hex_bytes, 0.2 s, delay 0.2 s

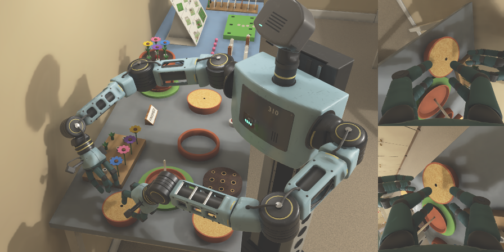R -258 948 866, 47 79 -40, -60 62 51, 31, tips 18 -24 131, 19 23 131, -19 24 131, -19 -24 131. L -166 946 788, -47 79 40, -60 -62 51, 32, tips 19 24 131, 19 -24 131, -19 -24 131, -19 24 131. Base. Camera 1038, 0 63 78, 100 0 0

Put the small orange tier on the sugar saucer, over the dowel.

80F8838CA800800800B7680080080080080080080080080080080080080478B8C6800800800B75800800800800800800800800800800800800800800800
